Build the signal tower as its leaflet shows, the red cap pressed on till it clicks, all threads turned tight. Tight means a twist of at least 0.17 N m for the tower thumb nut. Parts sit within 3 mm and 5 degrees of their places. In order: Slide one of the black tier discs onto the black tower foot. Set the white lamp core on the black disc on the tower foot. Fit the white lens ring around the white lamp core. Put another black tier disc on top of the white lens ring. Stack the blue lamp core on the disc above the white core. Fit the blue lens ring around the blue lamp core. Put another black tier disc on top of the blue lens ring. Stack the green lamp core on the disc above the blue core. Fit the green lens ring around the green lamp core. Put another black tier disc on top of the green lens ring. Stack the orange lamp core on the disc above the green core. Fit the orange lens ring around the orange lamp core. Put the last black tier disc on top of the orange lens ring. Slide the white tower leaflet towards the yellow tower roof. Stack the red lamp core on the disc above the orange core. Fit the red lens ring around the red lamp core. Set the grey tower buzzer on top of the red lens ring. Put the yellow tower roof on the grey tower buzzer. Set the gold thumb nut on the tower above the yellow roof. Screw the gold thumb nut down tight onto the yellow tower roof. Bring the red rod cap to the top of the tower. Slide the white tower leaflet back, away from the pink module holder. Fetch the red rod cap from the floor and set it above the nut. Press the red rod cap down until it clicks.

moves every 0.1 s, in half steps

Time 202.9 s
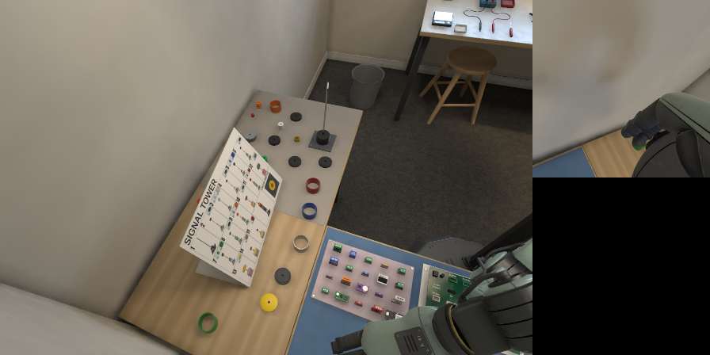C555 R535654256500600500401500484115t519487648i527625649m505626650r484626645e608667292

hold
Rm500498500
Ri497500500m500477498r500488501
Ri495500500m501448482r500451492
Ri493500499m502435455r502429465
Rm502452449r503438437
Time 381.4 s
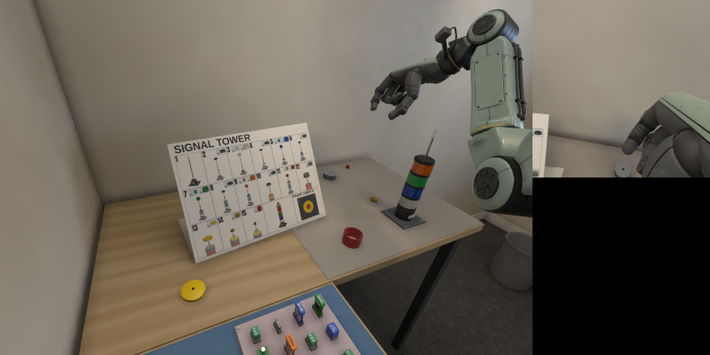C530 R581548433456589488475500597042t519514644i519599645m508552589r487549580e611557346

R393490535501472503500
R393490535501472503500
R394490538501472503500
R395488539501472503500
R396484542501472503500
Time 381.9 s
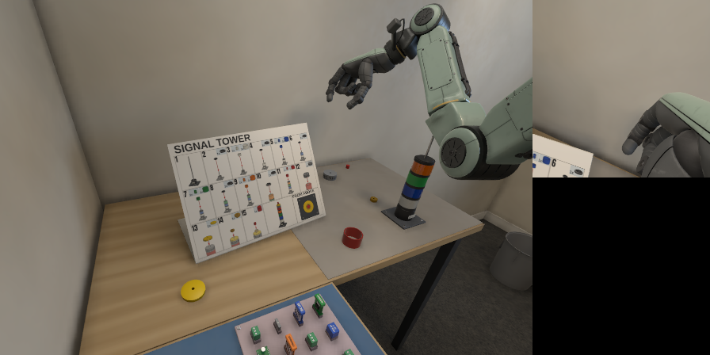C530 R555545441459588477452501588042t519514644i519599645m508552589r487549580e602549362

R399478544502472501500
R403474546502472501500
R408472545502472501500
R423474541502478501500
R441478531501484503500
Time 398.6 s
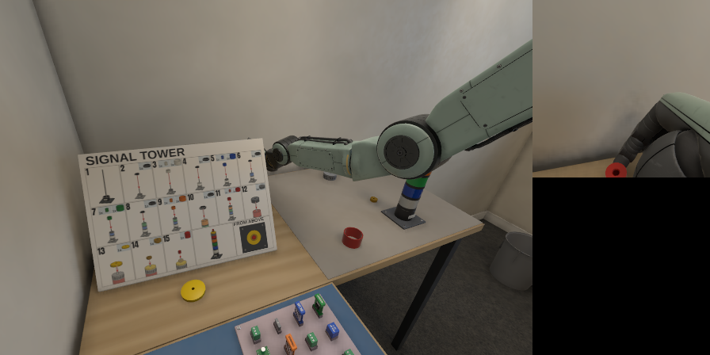C530 R483619452441581505508500600006t520538648i521574650m508552582r487549573e567544356

R500498500
R500490500m500500496r500501497e499486502
R500474500e499470502
R500458500m500501497r500501497e500460500
R501454498e501460498
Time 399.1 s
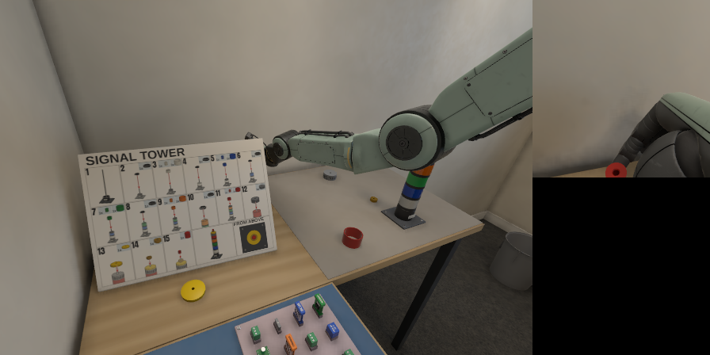C530 R483614452441581505508500600006t520538648i521574650m508552577r487550569e567539356

R500456500e500458500
R500466500m500501499r500501499e498458503
R500484500e498474503
R500498500
hold
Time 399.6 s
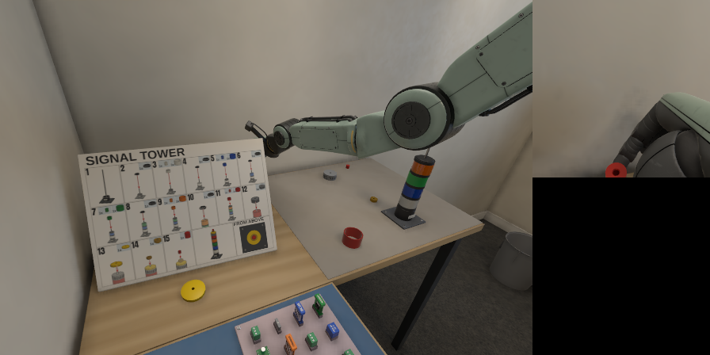C530 R483607452441581505508500600007t520538648i521574650m508554576r487551567e567531356

hold
hold
R518484495
R537470491
R555464486
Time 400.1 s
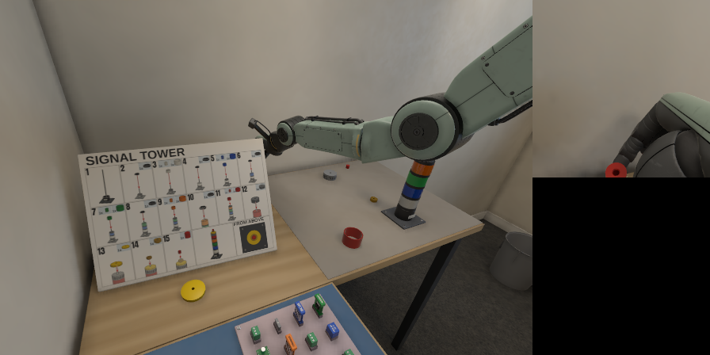C530 R485605452442581505508500600007t520538648i521574650m508554576r487551567e571535352

R567462482
R576464478
R584464478
R591462478
R597460475
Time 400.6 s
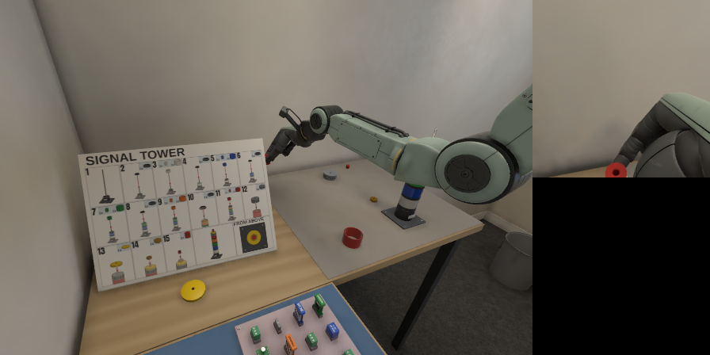C530 R508593446441581505508499600007t520538648i521574650m508554576r487551567e587546338

R599460474
R600462475
R599462476
R598462478
R598460478
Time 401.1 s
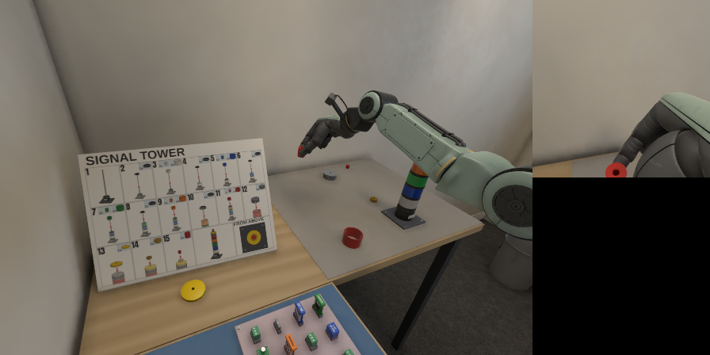C530 R535582439441581505508499600007t520538648i521574650m508554576r487551567e599551325

R599460476
R599460476
R600458479t502511497
R598456478
R598454478
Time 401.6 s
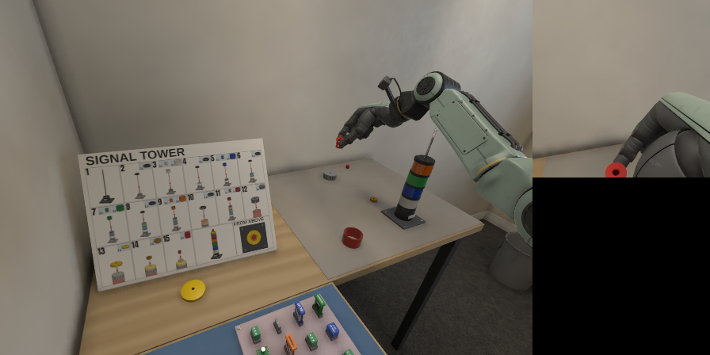C530 R563571432441581505508499600007t520538648i521574650m508554576r487551567e604552316

R596454477
R595452479
R595450479
R595448479
R595448479
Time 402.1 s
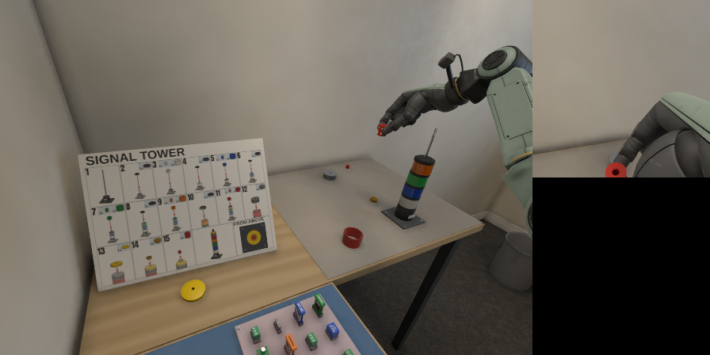C530 R589557425441581505508499600007t520538648i521574650m508554576r487551567e607552316

R596450477
R595452479
R591458478
R580470480
R561490487
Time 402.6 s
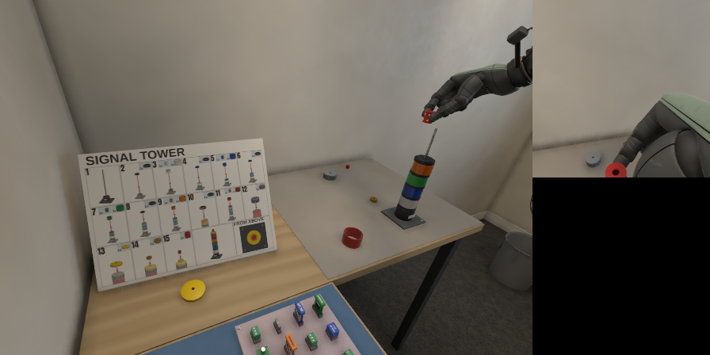C530 R613545418441581505508499600007t520538648i521574650m508554576r487551567e614551323

R538502494
R516504498
R504502501
hold
hold
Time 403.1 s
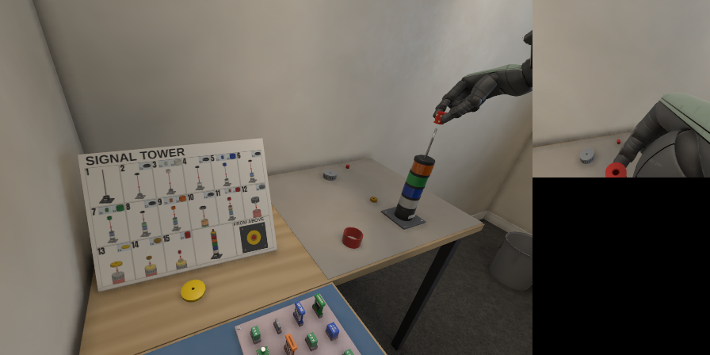C530 R618546418441581505508500600007t520538648i521574650m508554576r487551567e616551324

hold
R499510502
R499518502
R500518500
R500512500
R500512500
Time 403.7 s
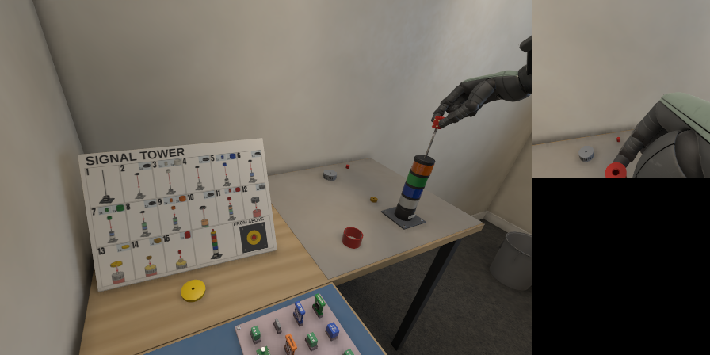C530 R618549418441581505508500600007t520538648i521574650m508554576r487551567e615551322

R500516500
R500526500
R500538500
R498556499
R498566499
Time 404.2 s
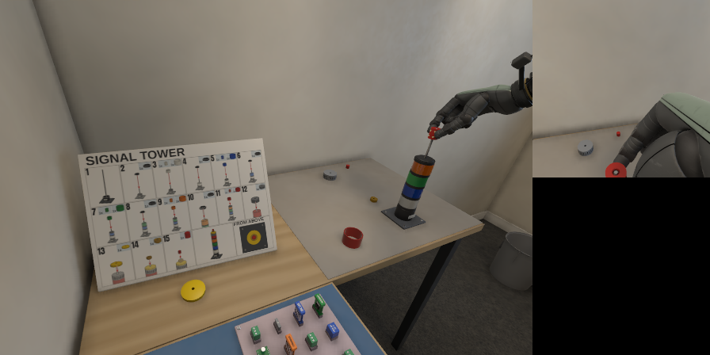C530 R618559418441581504507500600007t520538648i521574650m508554576r487551567e612552318

R500562500
R501554498
R500540500
R498524499
R498510499
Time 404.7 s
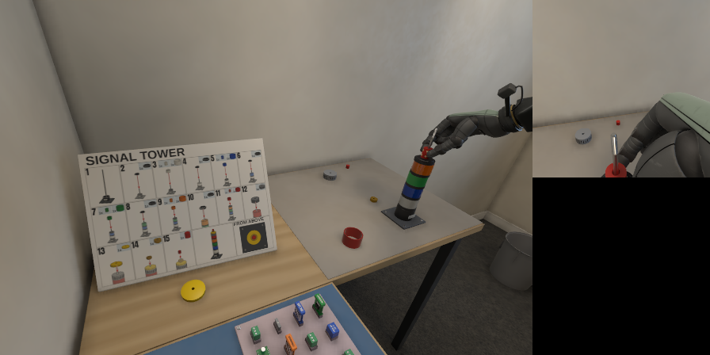C530 R618571418441581505508500600007t520538648i521574650m508554576r487551567e610552314

hold
hold
R500500500499498497500t500505499i500494499
R500500500501496498500t499500500i500499500
R499500502500494500500t500499500i500501500
